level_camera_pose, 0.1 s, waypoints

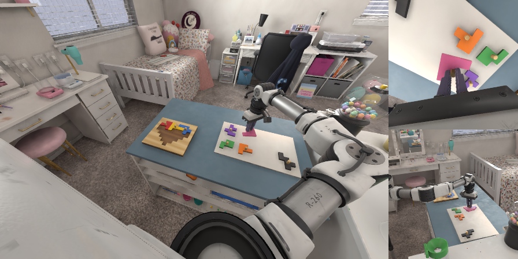R 302 497 507, 2 100 0, -91 2 -41, 12. Base. Camera 594, 0 71 71, 100 0 0
R576624377502600500409502459012 B500500500

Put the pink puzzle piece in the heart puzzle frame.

R556624377501600500419501441000 B499500500
